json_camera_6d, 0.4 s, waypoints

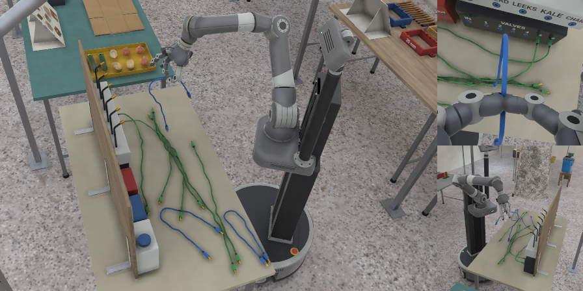R -236 -310 1969, -49 68 55, -48 -73 48, 0, tips 0 -18 156, 30 95 176, 0 0 159, -30 95 177. Base. Camera 2454, 9 -68 -73
{"arm": {"position": [-0.236, -0.310, 1.969], "rotation": [-0.729, 0.020, -0.684, -0.475, -0.735, 0.484], "gripper": 0.000, "thumb": [0.000, -0.018, 0.156], "index": [0.030, 0.095, 0.176], "middle": [0.000, 0.000, 0.159], "ring": [-0.030, 0.095, 0.177]}, "base": [0.000, 0.000, 0.000]}

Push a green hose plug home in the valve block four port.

{"arm": {"position": [-0.193, -0.312, 1.979], "rotation": [-0.860, -0.249, -0.446, -0.073, -0.804, 0.590], "gripper": 0.000, "thumb": [0.000, -0.001, 0.146], "index": [0.030, 0.095, 0.176], "middle": [0.000, -0.025, 0.137], "ring": [-0.030, 0.094, 0.177]}, "base": [0.000, 0.000, 0.000]}
